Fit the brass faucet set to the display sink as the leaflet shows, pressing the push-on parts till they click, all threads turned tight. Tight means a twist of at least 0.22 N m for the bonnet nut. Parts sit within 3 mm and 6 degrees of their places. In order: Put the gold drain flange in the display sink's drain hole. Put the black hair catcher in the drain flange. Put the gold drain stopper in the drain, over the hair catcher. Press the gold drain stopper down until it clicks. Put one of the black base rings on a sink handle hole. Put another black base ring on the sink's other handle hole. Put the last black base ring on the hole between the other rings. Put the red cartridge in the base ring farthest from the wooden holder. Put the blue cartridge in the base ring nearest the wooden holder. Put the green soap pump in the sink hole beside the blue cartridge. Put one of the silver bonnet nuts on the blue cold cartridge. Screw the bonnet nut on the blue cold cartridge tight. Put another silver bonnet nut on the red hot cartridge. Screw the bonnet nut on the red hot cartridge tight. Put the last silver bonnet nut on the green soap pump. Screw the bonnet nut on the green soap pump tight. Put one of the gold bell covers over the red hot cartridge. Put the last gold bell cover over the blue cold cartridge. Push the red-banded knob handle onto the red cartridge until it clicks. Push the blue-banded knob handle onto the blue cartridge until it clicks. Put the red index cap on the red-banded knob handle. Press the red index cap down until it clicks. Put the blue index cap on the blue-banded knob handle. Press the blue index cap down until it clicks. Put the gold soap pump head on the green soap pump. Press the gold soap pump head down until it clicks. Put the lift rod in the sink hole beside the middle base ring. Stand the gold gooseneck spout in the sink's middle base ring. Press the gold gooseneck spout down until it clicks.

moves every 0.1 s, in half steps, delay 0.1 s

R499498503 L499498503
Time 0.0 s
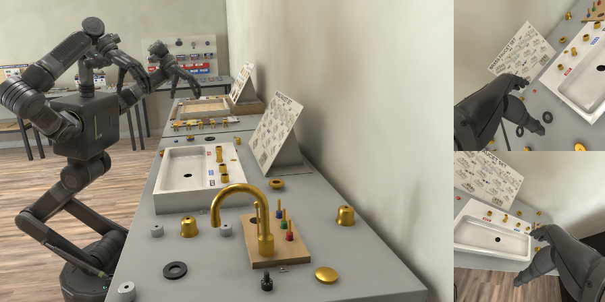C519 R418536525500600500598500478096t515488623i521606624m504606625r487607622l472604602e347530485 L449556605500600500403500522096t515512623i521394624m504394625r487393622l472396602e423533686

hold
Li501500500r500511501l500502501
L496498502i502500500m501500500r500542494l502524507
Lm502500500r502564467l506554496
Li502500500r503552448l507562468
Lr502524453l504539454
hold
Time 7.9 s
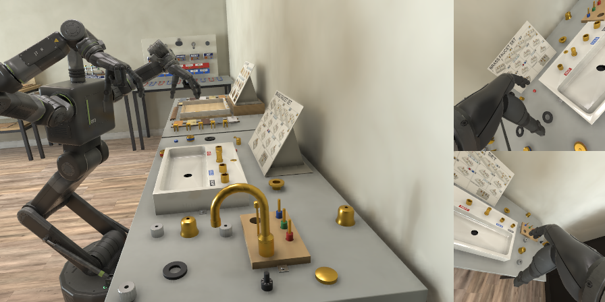C519 R415536500506599490598492484096t515488623i524605624m506606625r490540566l478539560e326527478 L449556605500600500403500522096t515512623i524395624m506394625r490460566l478461560e421523689

R476504502513508507500
R489500504506504503500
hold
R499498503
hold
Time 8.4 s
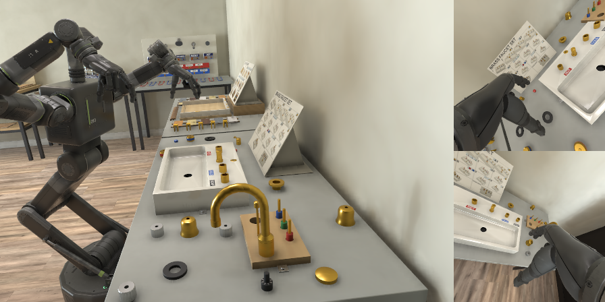C519 R410538500501600500597499478096t515488623i524605624m506606625r490540566l478539560e324529477 L449556605500600500403500522096t515512623i524395624m506394625r490460566l478461560e421523689

hold
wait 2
R498496505
R497494506
hold
hold
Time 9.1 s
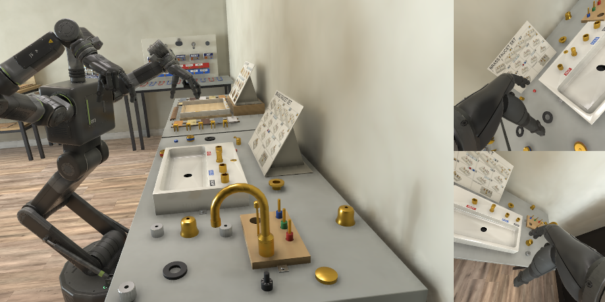C519 R410537500500600500597500478096t515488623i524605624m506606625r490540566l478539560e324529477 L449556605500600500403500522096t515512623i524395624m506394625r490460566l478461560e421523689

hold
B501498501
B503494502
B506488504
R499500498501500502500 B509481506
B512475508
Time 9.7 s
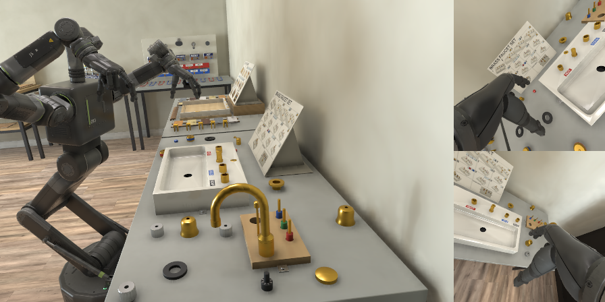C519 R411537499501600500598499478096t515488623i524605624m506606625r490540566l478539560e326529474 L449556604500600500402500522096t515512623i524395624m506394625r490460566l478461560e421523687

B515469509
B517465511
B520460513
B522455514
B525450515
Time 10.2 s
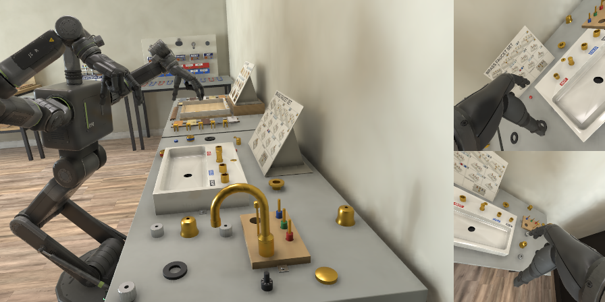C519 R420537483500600500598500482096t515488623i524605624m506606625r490540566l478539560e336529456 L454556589500600500402500518096t515512623i524395624m506394625r490460566l478461560e422523671

B526447517
B528444518
B529442519
R501498502 B531439519
B531438520
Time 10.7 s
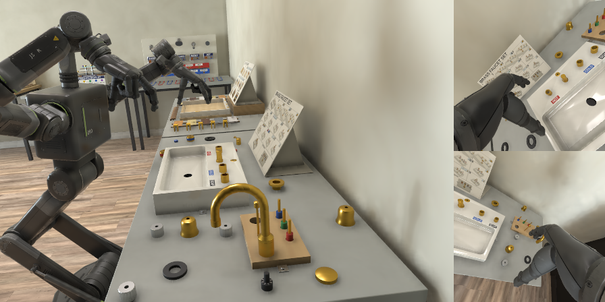C519 R436537457500600500599500488096t515488623i524605624m506606625r490540566l478539560e354529425 L464556566500600500401500511096t515512623i524395624m506394625r490460566l478461560e427523646

B531437520
B531437520
B532436520
B532437520
B531439520
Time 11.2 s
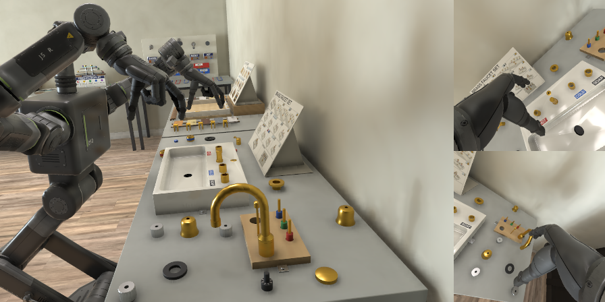C519 R458537429500600500600500496096t515488623i524605624m506606625r490540566l478539560e378528390 L477556539500600500400500504096t515512623i524395624m506394625r490460566l478461560e434523616

B530441519
B528444518
B526447517
B525450516
B523454514
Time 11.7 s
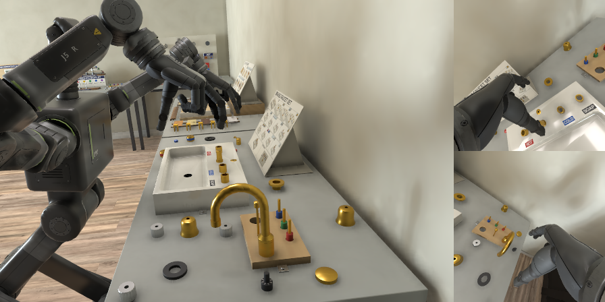C519 R480538404500600500600500503096t515488623i524605624m506606625r490540566l478539560e403528360 L491556515500600500400500497096t515512623i524395624m506394625r490460566l478461560e442523589

B520459513
B518464512
B515469510
B512474508
B509481506
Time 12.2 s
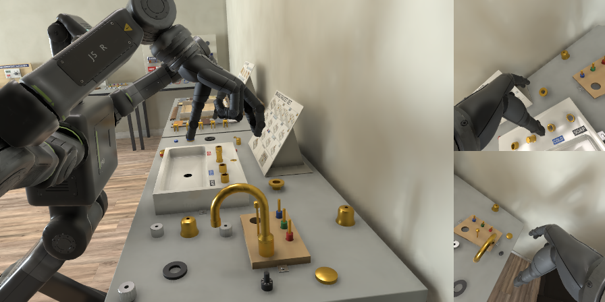C519 R496538388500600500600500508096t515488623i524605624m506606625r490540566l478539560e421528341 L501556500500600500400500492096t515512623i524395624m506394625r490460566l478461560e449523571

B507487504
B504493502
hold
hold
hold
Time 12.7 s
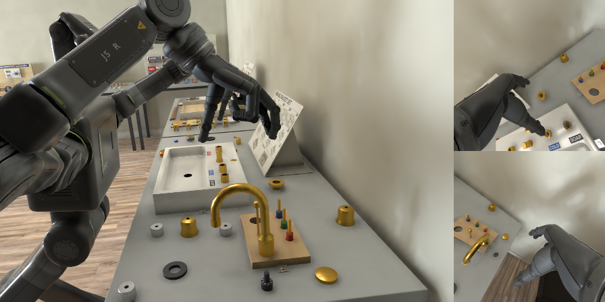C519 R500537384500600500600500509096t515488623i524605624m506606625r490540566l478539560e426528335 L505556495500600500400500491096t515512623i524395624m506394625r490460566l478461560e451523566

hold
hold
hold
hold
hold
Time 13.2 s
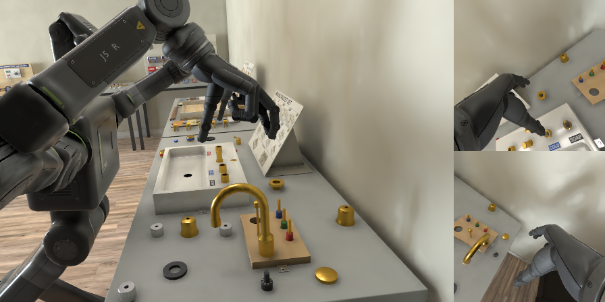C519 R500538383500600500600500509096t515488623i524605624m506606625r490540566l478539560e426528335 L504556495500600500400500491096t515512623i524395624m506394625r490460566l478461560e451523566

L510504510500506500500t500498501i500505501m500502500
L525512516500512500500t500493501i500511501m500508500
L540540524500520500500t500489501i500514501m500512500
L549566528499526498500t500488501i500512500m500512500
L553586530499530498500t500487500i500509500m500512500
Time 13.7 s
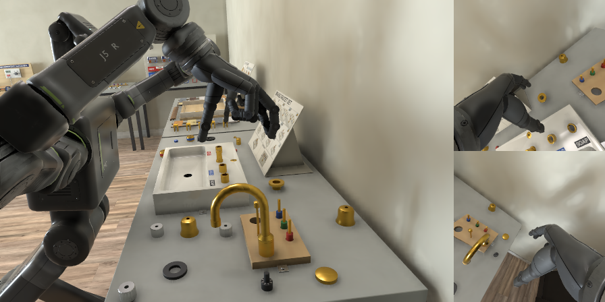C519 R500537384500600500600500509096t515488623i524605624m506606625r490540566l478539560e426528335 L509559498500600500400500499087t515506624i524405626m506401625r490460566l478461560e451527568

L550590530499530498500t500494500i500504500m500505500e499558523
L550594530500530500500t500495500i500503500m500505500e496556523
L549590528499530498500t500494500i500503500e498558517
L548592529499530498500t501474497i499512499m500512498r500500498l501500498e500556512
L548592529499530498500t500496500i500502500m500502500r501500500l501500500
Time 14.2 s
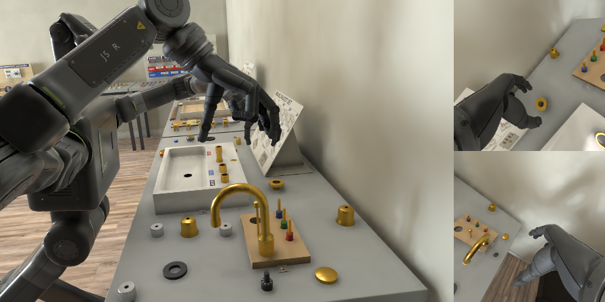C519 R500537384500600500600500509096t515488623i524605624m506606625r490540566l478539560e426529335 L523583505500600500403500526065t515493624i524414626m506412625r490460566l478461560e452543574

L541588525499528498500t500504500i500497500r500500501
L537584521499526498500t499513501l500500501
L525564516499520498500
L515546510499514498500
L507526505499510498500
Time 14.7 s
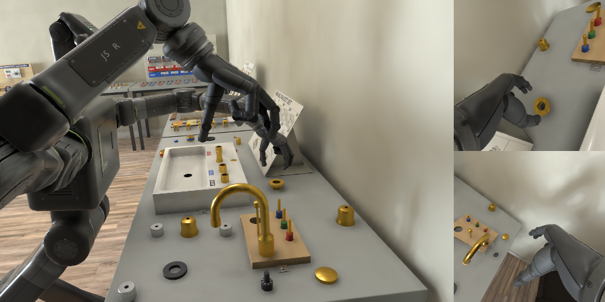C519 R500537384500600500600500509096t515488623i524605624m506606625r490540566l478539560e426528335 L534606511500600500412500548061t515491625i524415625m506415625r490460566l479461560e453556573

L502516504
L499508503500504500500
R498498501 L498506501
hold
hold
